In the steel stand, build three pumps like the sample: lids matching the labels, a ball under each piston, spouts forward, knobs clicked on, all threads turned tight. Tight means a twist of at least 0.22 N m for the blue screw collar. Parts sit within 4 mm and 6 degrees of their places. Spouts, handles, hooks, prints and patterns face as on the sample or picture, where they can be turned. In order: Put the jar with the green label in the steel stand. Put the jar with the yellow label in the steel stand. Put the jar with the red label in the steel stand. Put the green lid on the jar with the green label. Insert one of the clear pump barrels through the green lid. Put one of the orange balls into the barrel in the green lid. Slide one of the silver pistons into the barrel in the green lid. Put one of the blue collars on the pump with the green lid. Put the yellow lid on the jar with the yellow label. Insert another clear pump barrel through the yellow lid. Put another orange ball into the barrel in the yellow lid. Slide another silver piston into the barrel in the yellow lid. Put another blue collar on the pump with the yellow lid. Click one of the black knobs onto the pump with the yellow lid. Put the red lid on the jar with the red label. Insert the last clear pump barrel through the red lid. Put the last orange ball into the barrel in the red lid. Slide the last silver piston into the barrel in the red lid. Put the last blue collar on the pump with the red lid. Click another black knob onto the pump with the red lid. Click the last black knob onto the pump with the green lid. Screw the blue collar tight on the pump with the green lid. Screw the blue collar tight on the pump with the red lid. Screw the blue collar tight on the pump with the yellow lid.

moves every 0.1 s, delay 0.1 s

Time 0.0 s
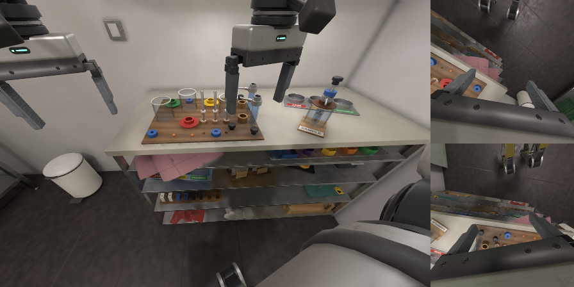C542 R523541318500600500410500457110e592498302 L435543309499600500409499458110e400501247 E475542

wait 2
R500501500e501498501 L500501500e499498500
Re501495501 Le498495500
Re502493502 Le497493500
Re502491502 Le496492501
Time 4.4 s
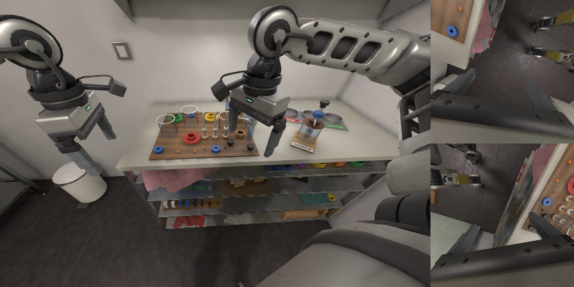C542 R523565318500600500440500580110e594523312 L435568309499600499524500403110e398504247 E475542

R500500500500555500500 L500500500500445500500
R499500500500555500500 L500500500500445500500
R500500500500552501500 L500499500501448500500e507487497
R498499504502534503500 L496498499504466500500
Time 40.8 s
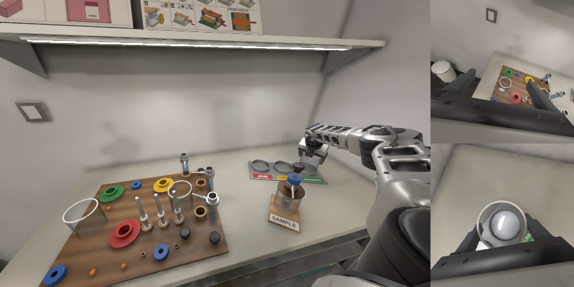C529 R626613404538585536569500427087e595546316 L392522280468554578593500538110e388518173 E466529

R500501500500500500500
hold
R500501500500500500516
hold
hold
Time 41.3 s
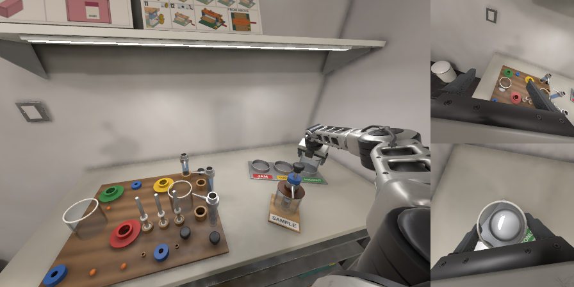C529 R626614404538585536569500427103e595546316 L392522280468554578593500538110e388518173 E466529

hold
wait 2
R500488500
R499476499
R496470498499499500500
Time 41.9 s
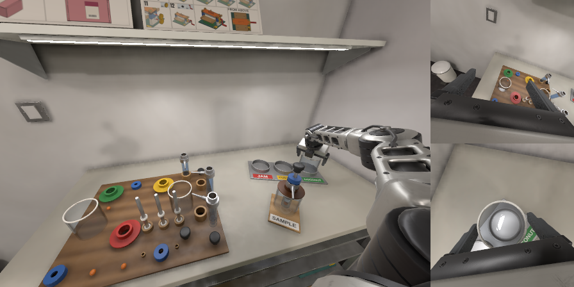C529 R626612404538585536569500427103e595545315 L392522280468554578593500538110e388518173 E466529

R489471496498497500504
R474476491496493500500
R460481486495491501500
R452486483495490501500
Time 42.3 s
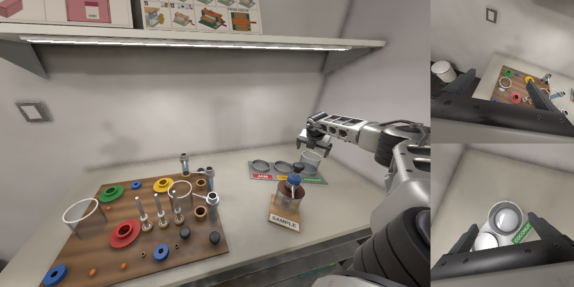C529 R620600402536586535572498431107e600542311 L392522280468554578593500538110e388518173 E466529

R449490481494489500500
R447493481494489500500
R447494481494489501500
R447495481494489501500
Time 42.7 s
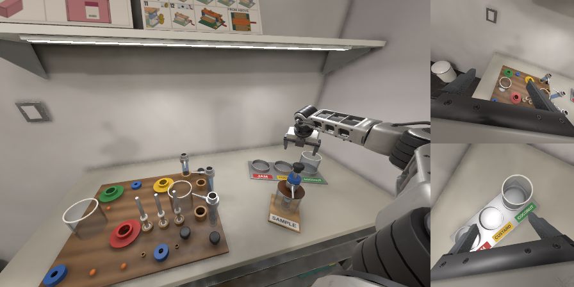C529 R599595394530589534582493444107e604542307 L392522280468554578593500538110e388518173 E466529

R447496481495488501500
R446497481495488501500
R447497481495489501500
R447496481495489501500
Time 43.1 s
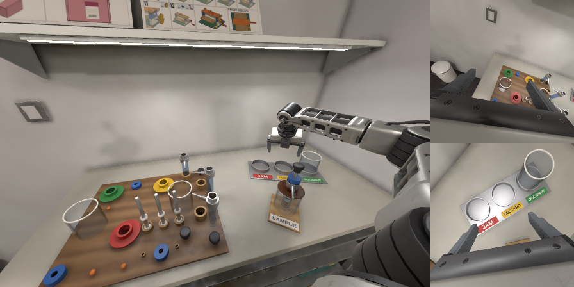C529 R576592386524592532591490459107e603542308 L392522280468554578593500538110e388518173 E466529

R448496481495488502500e488493513 Le500500501
R448496482495488502500
R448495482496488501500
R447497481496488501500
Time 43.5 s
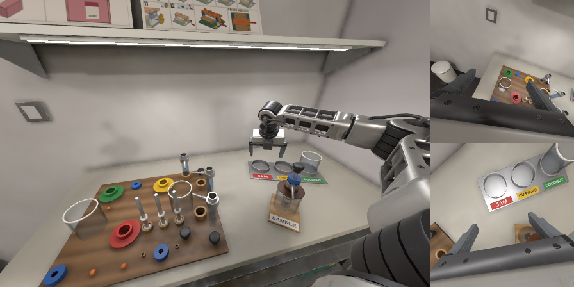C529 R553590378517594529597490477107e597539314 L392522280468554578593500538110e388518173 E466529

R447496481496489502500
R448496481496489502500
R448496481497488502500e473492517
R448496481497488502500e471489516
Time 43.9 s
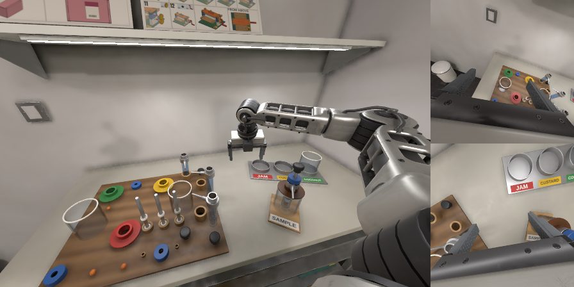C529 R530589369510596526599491494107e588537321 L392522280468554578593500538110e388518173 E466529

R448495481497488502500e470491515
R448497482498488502500
R448499482498488502500
R448501481498488502500
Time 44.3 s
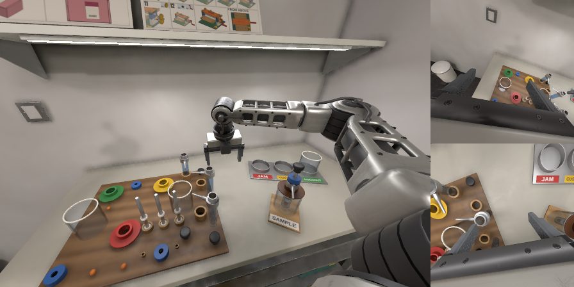C529 R507587361504597524599493513107e574534328 L392522280468554578593500538110e388518173 E466529

R448503481498488502500
R448507482498488502500
R450513482498488502500
R457521484499489502500e466507504
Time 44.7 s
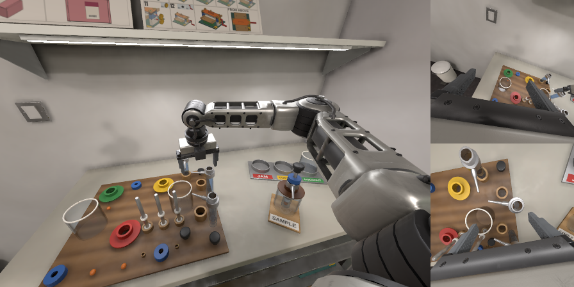C529 R484589353497598521595496531107e557533333 L392522280468554578593500538110e388518173 E466529

R465527488499490502500e473509502
R479527493499492502500e485511501
R490522497500494502500e494511501
R497513499500497501500e501505500
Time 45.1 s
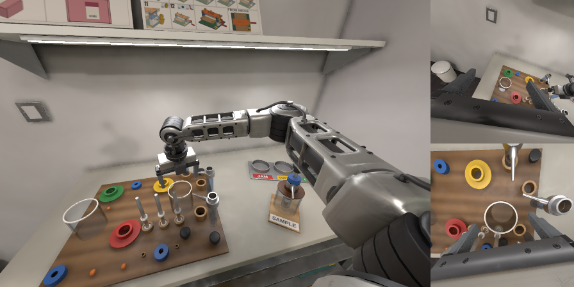C529 R469599347492598518589499545107e545537334 L392522280468554578593500538110e388518173 E466529

Re500502500
hold
hold
hold
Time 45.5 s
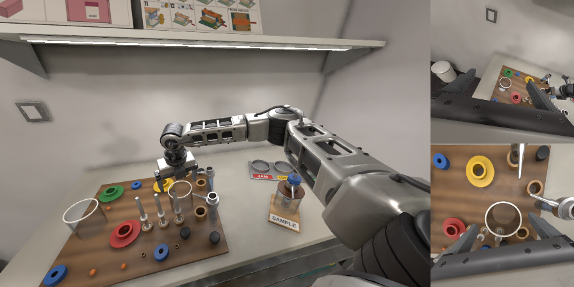C529 R468602347491598518588500547107e545539334 L392522280468554578593500538110e388518173 E466529

hold
R500508500
R500516500
R501521501
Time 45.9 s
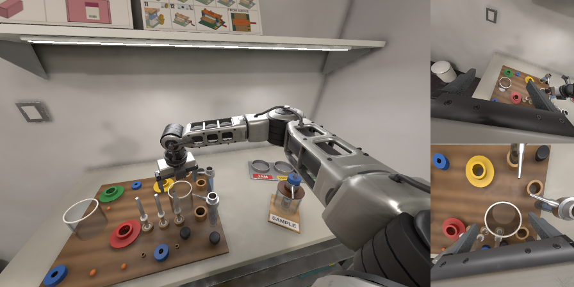C529 R468604347491598518588500547107e545540334 L392523280468554578593500538110e388518173 E466529

R500522501
R500519500
R500515500
R500508500
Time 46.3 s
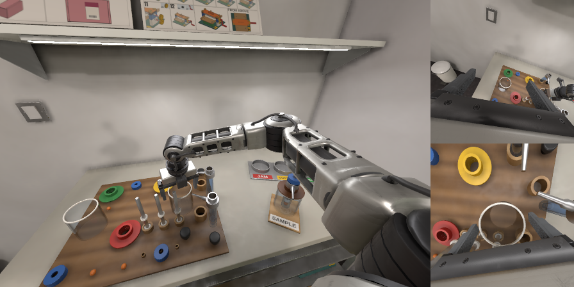C529 R468613347491598517588500547107e544544334 L392523280468554578593500538110e388518173 E466529

hold
hold
R500499500500500501475
hold
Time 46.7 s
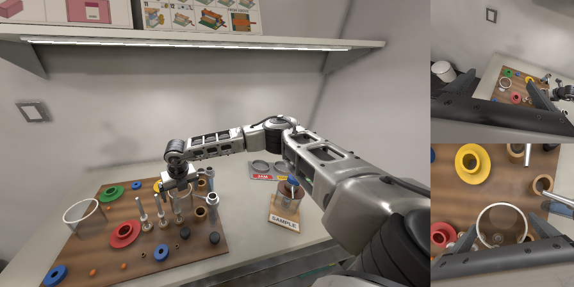C529 R468615347491598518588500547107e544545334 L392523280468554578593500538110e388518173 E466529

R500500501500500500500
hold
hold
R500500500500500500494
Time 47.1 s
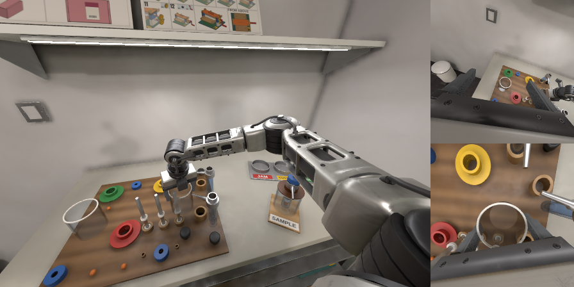C529 R468615348490598518588500547087e544545334 L392523280468554578593500538110e387518173 E466529

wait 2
R500485500
R500469500500502500500
R501455501500504500500
R503448502500506500500e503474499
